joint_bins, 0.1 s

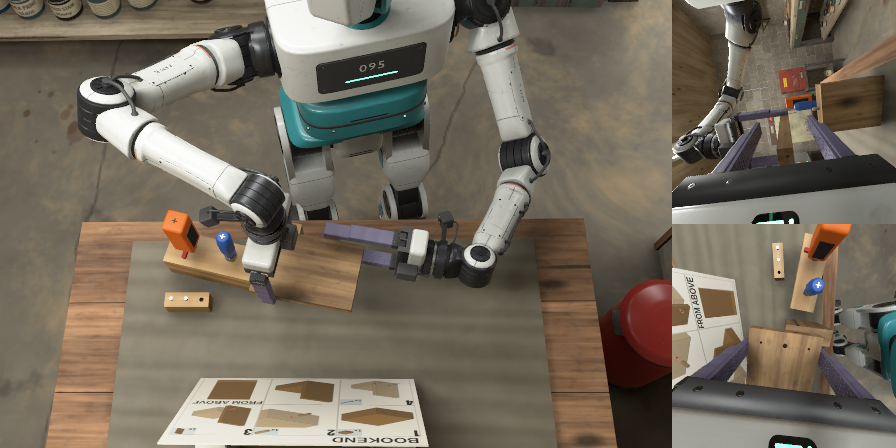R joints -46 135 62 98 -60 92 -19, 447 -245 245, 0 -1 -100, -91 42 -1, 120. L joints 54 9 -45 75 127 -73 20, 425 -141 242, -41 -91 0, 0 0 -100, 85. Torso joints 383. Base. Camera 890 -201 1401, -39 6 -92, 22 97 -3

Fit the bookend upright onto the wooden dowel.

133 126 128 140 131 126 137 198 128 128 128 128 128 128 128 170 128 128 128 128
